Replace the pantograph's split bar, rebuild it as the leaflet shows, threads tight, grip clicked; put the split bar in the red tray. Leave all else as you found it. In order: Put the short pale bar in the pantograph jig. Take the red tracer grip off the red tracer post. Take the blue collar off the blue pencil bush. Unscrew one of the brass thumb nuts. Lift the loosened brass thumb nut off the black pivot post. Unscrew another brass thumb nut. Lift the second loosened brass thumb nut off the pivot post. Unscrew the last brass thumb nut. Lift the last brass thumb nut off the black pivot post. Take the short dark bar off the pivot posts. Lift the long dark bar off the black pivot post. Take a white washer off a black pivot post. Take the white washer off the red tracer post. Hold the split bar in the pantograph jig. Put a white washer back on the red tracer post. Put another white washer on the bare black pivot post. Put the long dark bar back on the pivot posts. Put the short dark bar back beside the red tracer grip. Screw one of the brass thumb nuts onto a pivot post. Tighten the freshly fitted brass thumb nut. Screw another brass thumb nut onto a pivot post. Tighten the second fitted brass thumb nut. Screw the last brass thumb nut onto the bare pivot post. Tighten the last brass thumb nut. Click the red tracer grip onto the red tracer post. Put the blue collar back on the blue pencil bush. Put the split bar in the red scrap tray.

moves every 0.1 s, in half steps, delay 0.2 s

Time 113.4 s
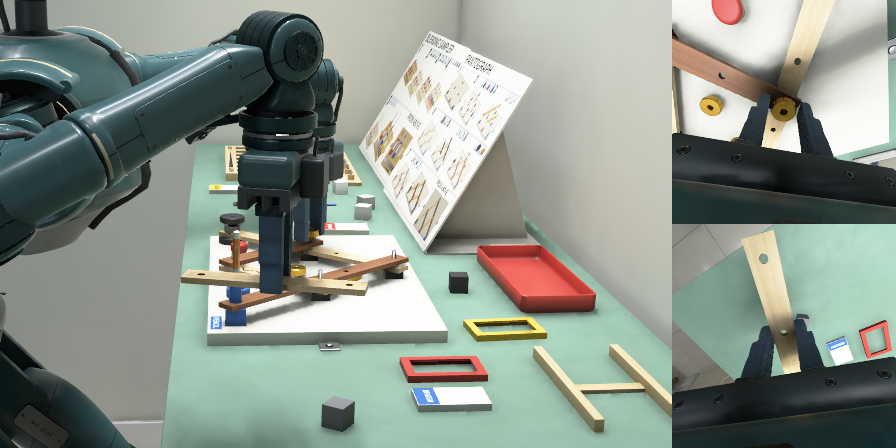C513 R485572499500600500517500599025e428546462 L491597634500600500560500580032e465542704

L500500500500616500500e502504499
L500500500500618500500
L500500500500616500500
L500500500500618500500e500500500
L500500500500616500500
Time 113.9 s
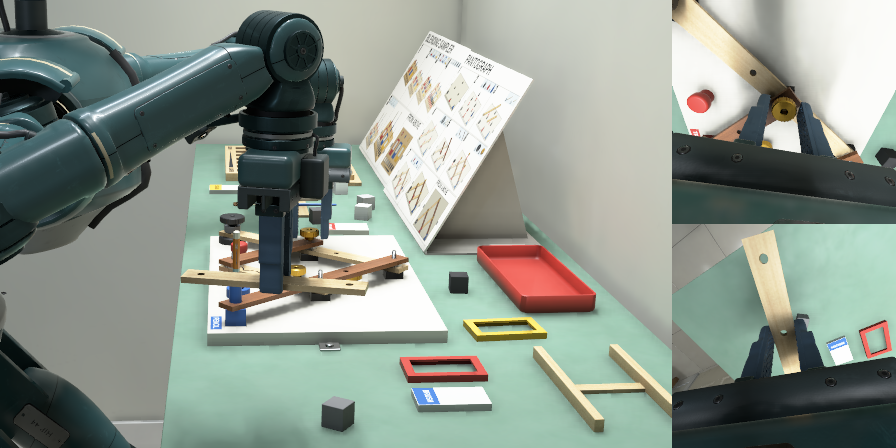C513 R485572499500600500517500599025e427546462 L491597634499600500599501483032e465542704

L500500500500618500500
L500500500500618500500
L500500500499618498500e498500501
L500500500499618498500
L500500500500616500500
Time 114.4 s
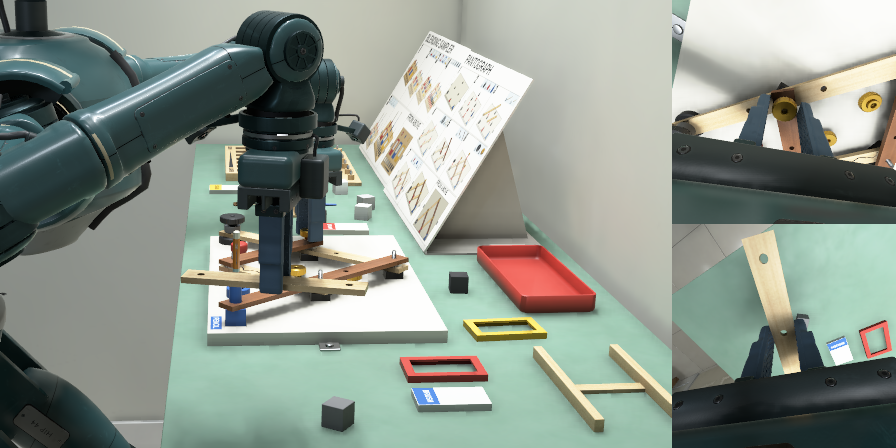C513 R485572499500600500517500599025e428547462 L491597634499600501530501404032e465544704

L500500500500616500500
L500500500500616500500e500500500
L500500500500608500500
L500500500500570500500
L500500500500524500500
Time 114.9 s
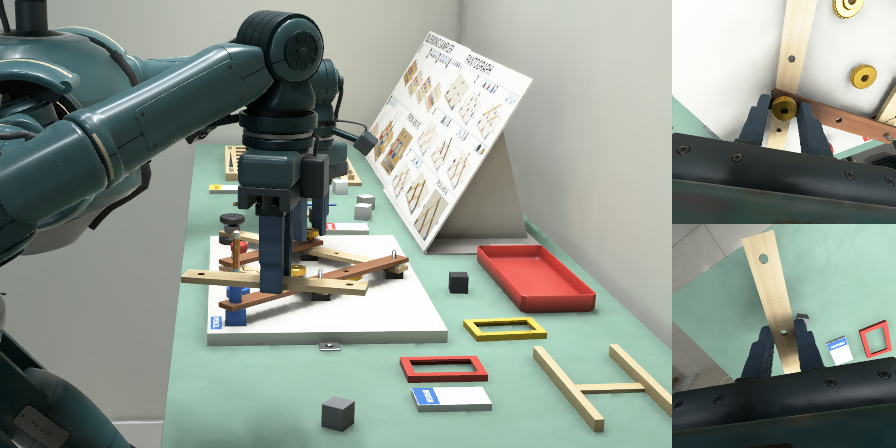C513 R485572499500600500517500599025e428547462 L491596634500600501429500429032e465545704

hold
L500500500
L500500500500492500488
L500500500500452500500
L500500500500408500500
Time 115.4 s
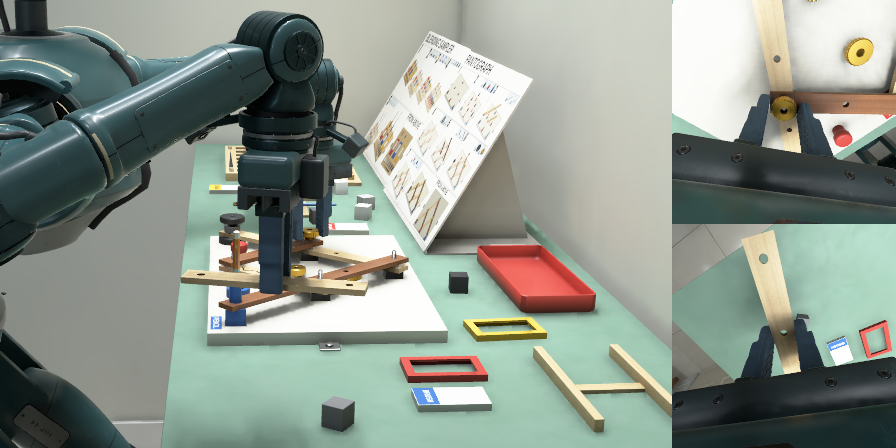C513 R485572499500600500517500599025e428546462 L491597634500600501417500445031e465545704

L500500500500386500500e498492501
L501500502500382500500
L501500502500382500500
L501500502500382500500
L501500502500382500500e498492501
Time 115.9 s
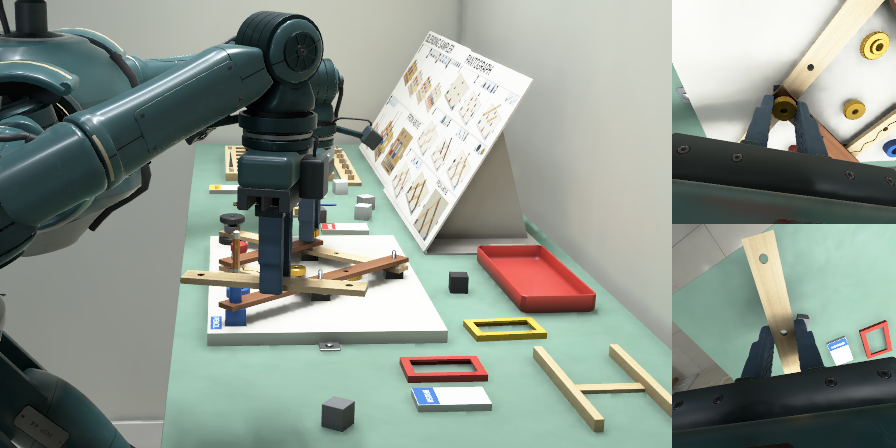C513 R485572499500600500517500599025e428547462 L491597634499600500491500400025e465544704

L501500502503382500500
L501500502503384500500
L501500502502382499500
L501500502500382500500e498494501
L501500502500382500500
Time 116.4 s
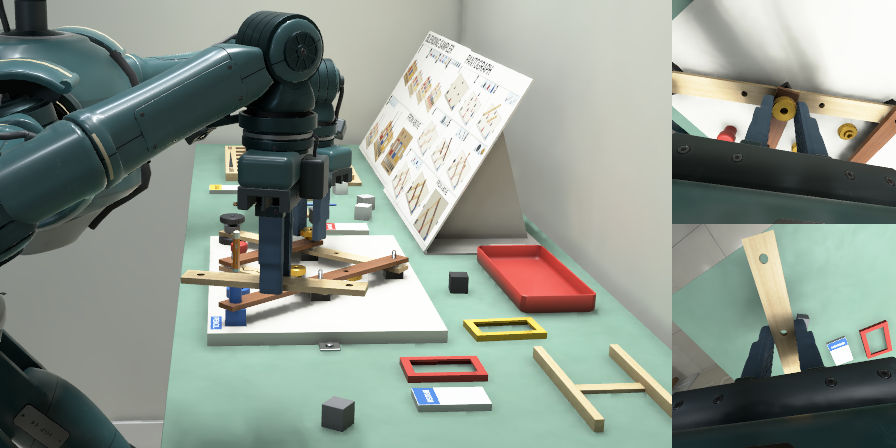C513 R485572499500600500517500599025e428546462 L491596634499600500584501446025e465543704

L500500500500384500500
L500500500500382500500e500490497
L500500500500384500500
L500500500500384500500
L498500501500382500500
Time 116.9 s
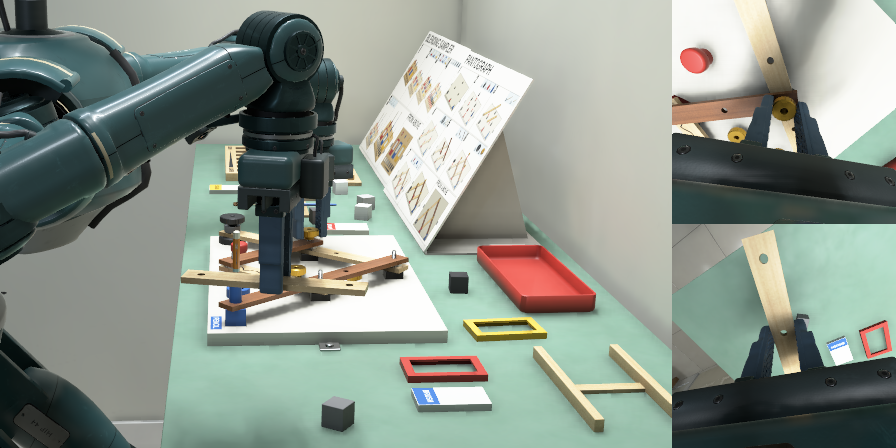C513 R485572499500600500517500599025e427546462 L491596634500600500586500551025e465542704

L500500500500384500500e500492497
L500500500501384502500
L500500500500382500500
L498500501500384500500e497490503
L498500501500382500500
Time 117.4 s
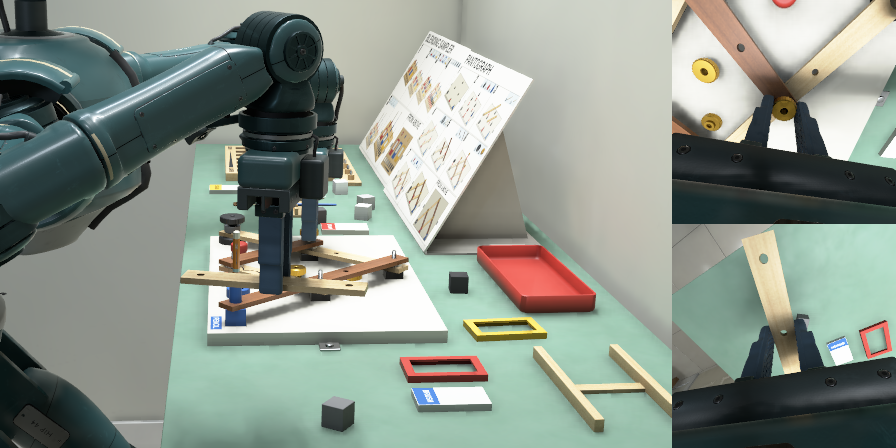C513 R485572499500600500517500599025e427547462 L491596634499600501494499600025e465540704

L500500500500384500500
L500500500500382500500
L500500500500382500500e499488498
L500500500500390500500
L500500500500432500500
